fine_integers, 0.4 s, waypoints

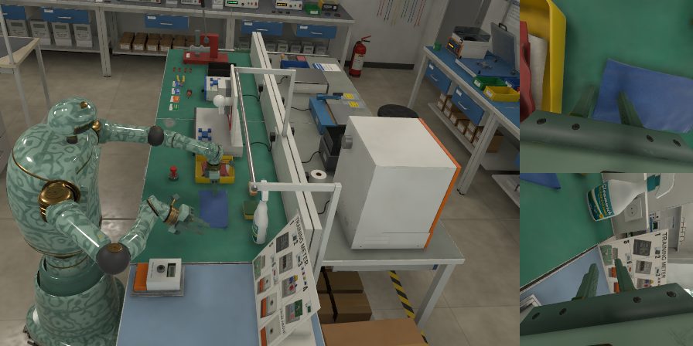R 575 -200 970, 87 0 -50, 50 -2 87, 30. L 639 228 815, 6 -10 -99, -2 -100 10, 42. Base. Camera 533 -1404 2107, 15 80 -58, 99 -12 9
57539,-20016,96965,15997,15733,9288,3003,63886,22816,81548,30413,-210,856,4186,0,0,0

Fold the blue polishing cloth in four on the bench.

57642,-19946,96911,16030,15763,9246,3003,63770,22851,81347,30498,-364,791,3692,1,3,3
